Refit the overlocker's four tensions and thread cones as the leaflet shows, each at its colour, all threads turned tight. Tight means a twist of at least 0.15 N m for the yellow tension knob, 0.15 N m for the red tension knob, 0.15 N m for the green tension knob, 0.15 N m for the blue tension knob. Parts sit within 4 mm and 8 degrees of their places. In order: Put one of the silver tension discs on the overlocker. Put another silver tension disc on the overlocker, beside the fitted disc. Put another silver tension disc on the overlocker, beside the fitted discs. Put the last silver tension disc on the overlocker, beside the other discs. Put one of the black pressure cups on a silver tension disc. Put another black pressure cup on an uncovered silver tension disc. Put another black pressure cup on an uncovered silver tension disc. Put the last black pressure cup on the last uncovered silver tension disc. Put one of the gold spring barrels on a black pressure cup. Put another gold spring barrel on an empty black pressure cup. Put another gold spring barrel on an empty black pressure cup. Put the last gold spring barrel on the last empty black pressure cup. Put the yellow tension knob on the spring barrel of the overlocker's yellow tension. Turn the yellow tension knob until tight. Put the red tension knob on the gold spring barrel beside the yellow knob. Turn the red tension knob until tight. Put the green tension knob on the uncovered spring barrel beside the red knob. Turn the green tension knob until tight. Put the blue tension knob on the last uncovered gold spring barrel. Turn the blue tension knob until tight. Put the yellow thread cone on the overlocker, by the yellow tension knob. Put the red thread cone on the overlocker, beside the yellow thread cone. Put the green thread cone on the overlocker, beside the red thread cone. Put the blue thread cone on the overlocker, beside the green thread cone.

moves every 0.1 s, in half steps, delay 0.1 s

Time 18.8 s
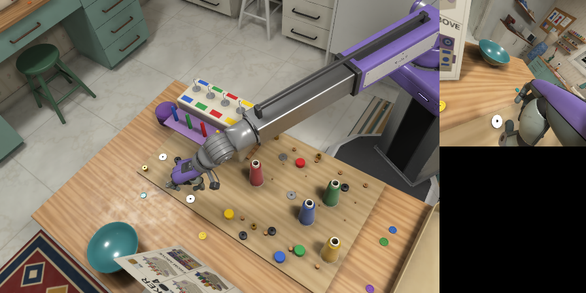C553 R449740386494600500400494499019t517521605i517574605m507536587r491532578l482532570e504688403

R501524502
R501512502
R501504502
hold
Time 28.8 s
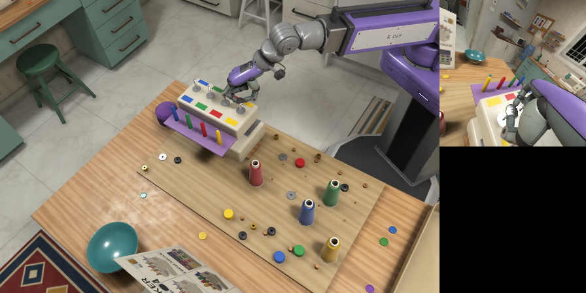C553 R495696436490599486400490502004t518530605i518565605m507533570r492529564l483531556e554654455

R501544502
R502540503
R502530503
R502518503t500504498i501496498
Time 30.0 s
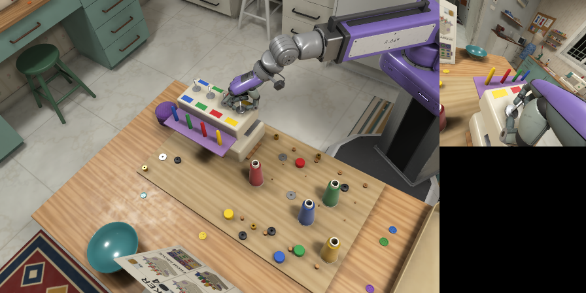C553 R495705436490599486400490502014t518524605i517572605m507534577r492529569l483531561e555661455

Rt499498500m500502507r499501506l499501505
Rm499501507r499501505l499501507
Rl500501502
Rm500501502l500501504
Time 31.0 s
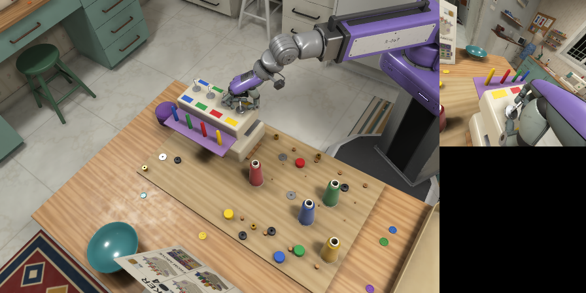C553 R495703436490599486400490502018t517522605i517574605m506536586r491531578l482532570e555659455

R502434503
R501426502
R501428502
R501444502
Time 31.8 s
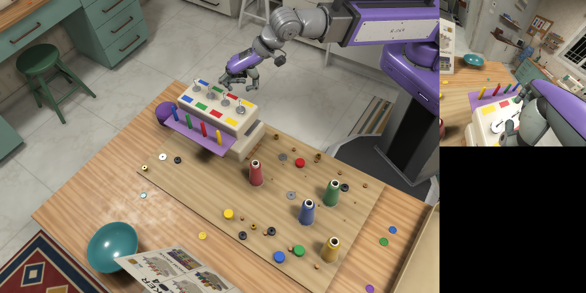C553 R495684436490599486400490502018t517522605i517574605m506536586r491531578l482532570e554643455

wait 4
R501502502
hold
hold
hold
R502500503 B500498501
B501494503
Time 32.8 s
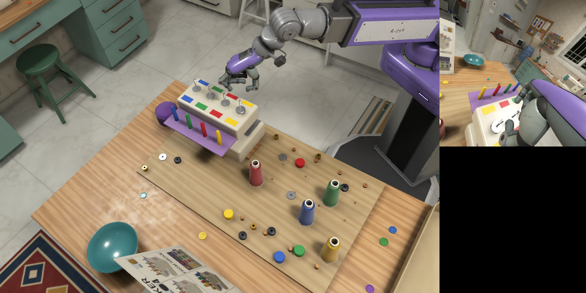C553 R495684436490599486400490502018t517522605i517574605m506536586r491531578l482532570e554644455

B502487506
B503479510
B503472514
B504465517
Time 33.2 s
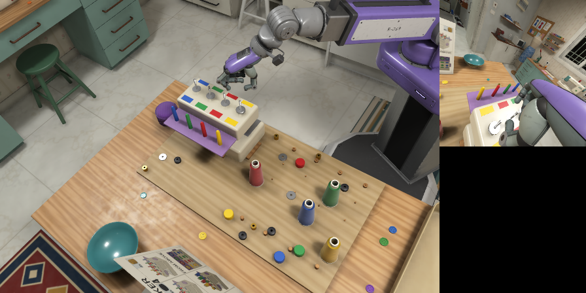C553 R493684438491599486400490499018t517522605i517574605m506536586r491531578l482532570e550644459

B505459519
B507453522
B507448525
B508444528
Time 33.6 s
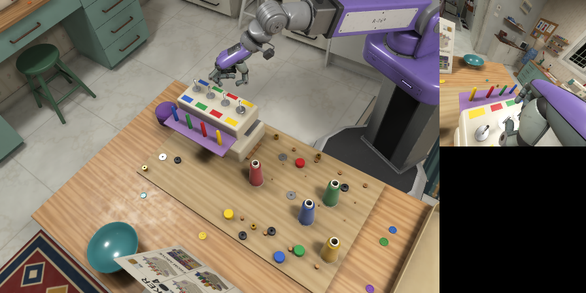C553 R486684443491599485401490493018t517522605i517574605m506536586r491531578l482532570e542644468

B509439530
B509435531
B510431533
B510430534
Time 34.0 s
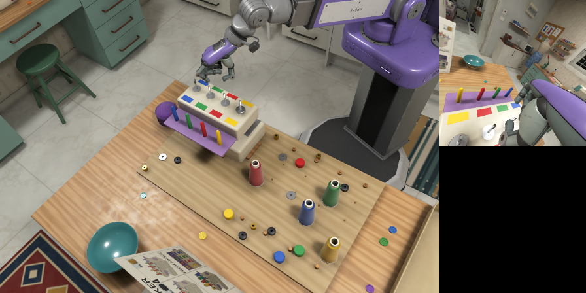C553 R475684450493599485402490484018t517522605i517574605m506536586r491531578l482532570e528644480

B511428535
B510429535
B510428535
B510429534
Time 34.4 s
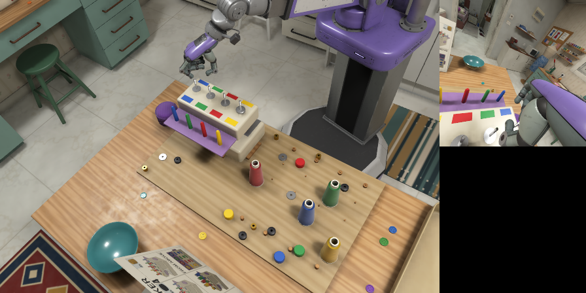C553 R462684456495599484404490474018t517522605i517574605m506536586r491531578l482532570e512644491

B510431533
B510432533
B510435532
B509438530
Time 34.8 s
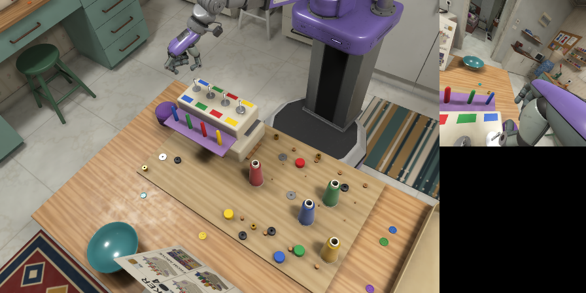C553 R450685460496599483407490464018t517522605i517574605m506536586r491531578l482532570e493645498

B508444527
B507448525
B506453523
B505460520
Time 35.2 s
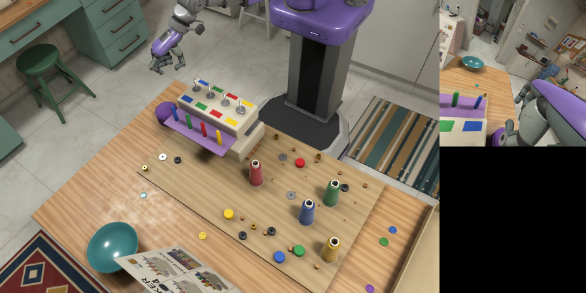C553 R439685463498599483410490457018t517522605i517574605m506536586r491531578l482532570e480645504

B505466517
B504472513
B502479510
B501486507
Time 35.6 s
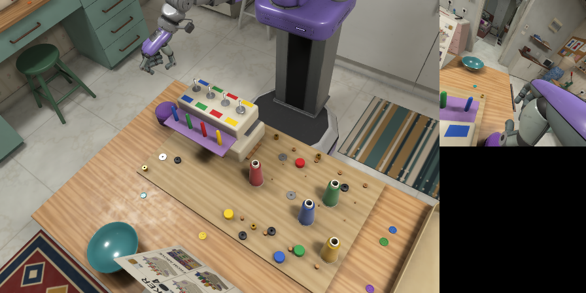C553 R432685465498599483412490453018t517522605i517574605m506536586r491531578l482532570e473645507

hold
hold
hold
hold
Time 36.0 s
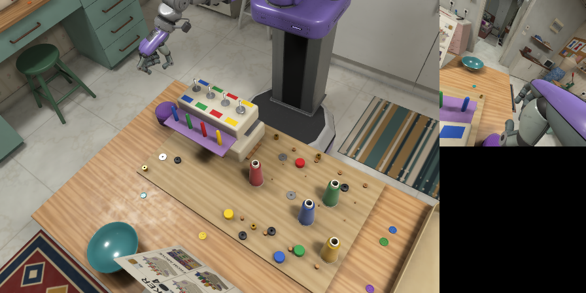C553 R432685465498599483413490452018t517522605i517574605m506536586r491531578l482532570e472645507

hold
R499494498500496500500t500499500i500501500
R499490496500492500500
R496496491500486500500
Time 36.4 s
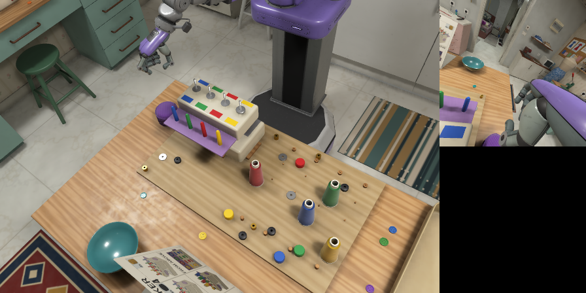C553 R432684465499599483413490451018t517522605i517574605m506536586r491531578l482532570e471644507

R492508483503480500500
R489524476503472500500
R487534472501466502500
R486544471501462502500
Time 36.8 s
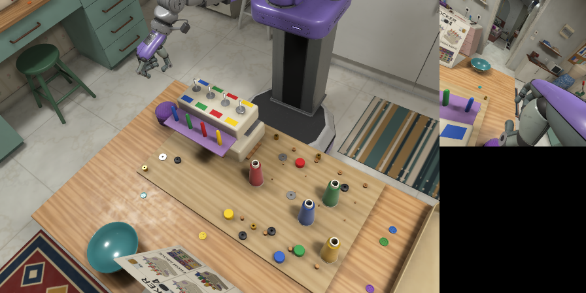C553 R430687460501599485422491438019t517521605i517575605m506537586r491531578l482532570e465647505

R484548469501460502500
R483550468501460502500
R482550469501458502500
R482550469501458502500
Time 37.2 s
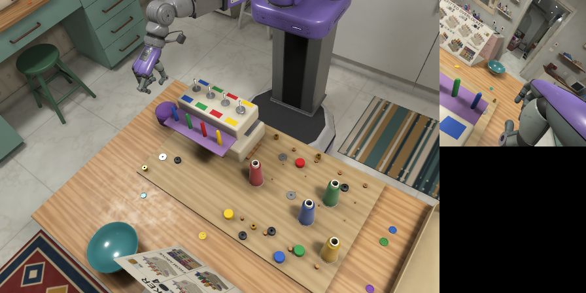C553 R427697454504599487442491419019t517521605i517575605m506537586r491531578l482532570e455655501

R482550469501458502500
R480548467501460502500
R482550469501460502500
R483548468500460503500
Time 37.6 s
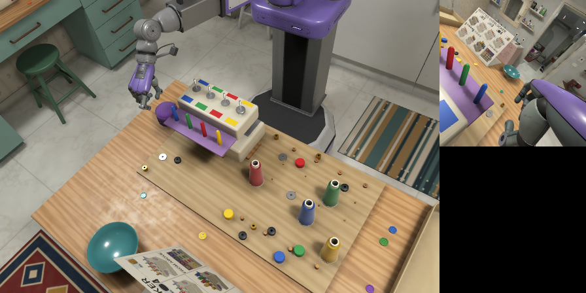C553 R423707447506599490468492406019t517521605i517575605m506537586r491531578l482532570e443663495

R486548468500460503500
R489546466500460503500
R495546466501460504500
R498548464501458504500
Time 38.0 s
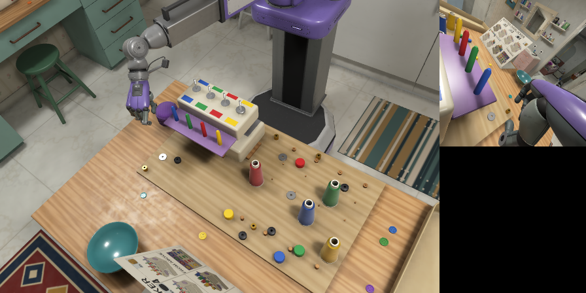C553 R421716441506599492492492401019t517521605i517575605m506537586r491531578l482532570e435669490

R502552463502460506500
R504562462500462507500
R505570466500464507500
R504574475499472506500
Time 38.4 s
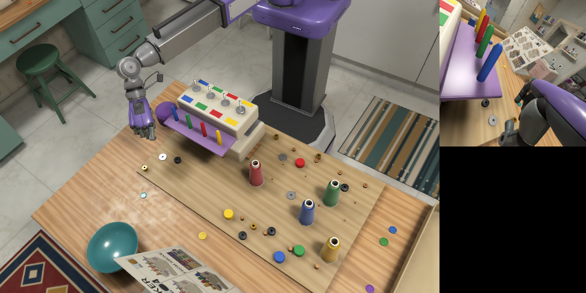C553 R421729433503600495523494403019t517521605i517575605m506537586r491531578l482532570e427681477

R504570485500482503500
R502554493498492501500
R502536499
R501522502
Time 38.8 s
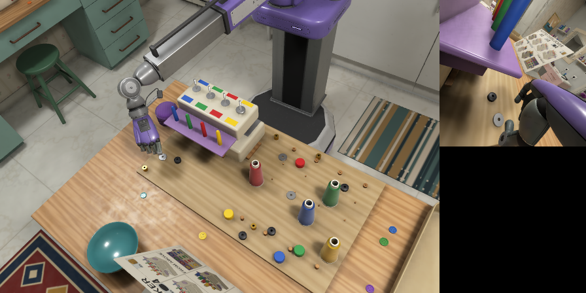C553 R421742429502600495535494406019t517521605i517575605m506537586r491531578l482532570e425691474

R501510502500500500500
R501502502
hold
hold
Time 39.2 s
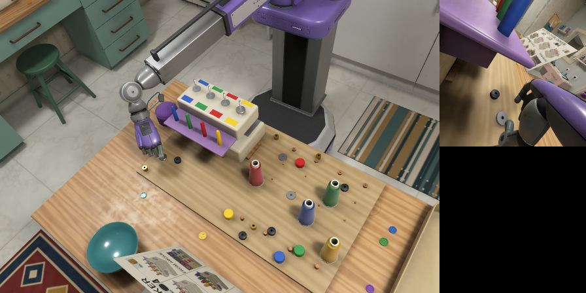C553 R421744429502600495535494406019t517521605i517575605m506537586r491531578l482532570e425693474

R500498503
hold
R500496503
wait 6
R501514502
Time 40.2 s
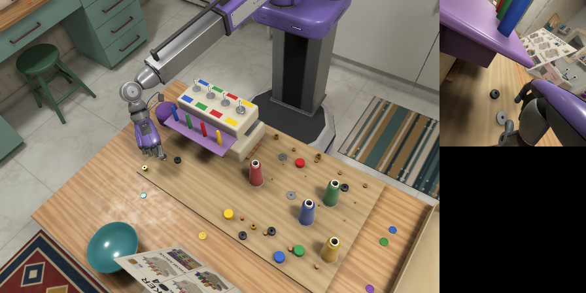C553 R421744429502600495535494406019t517521605i517575605m506537586r491531578l482532570e425692474

R501532502
R501542502
R501540502
R501528502
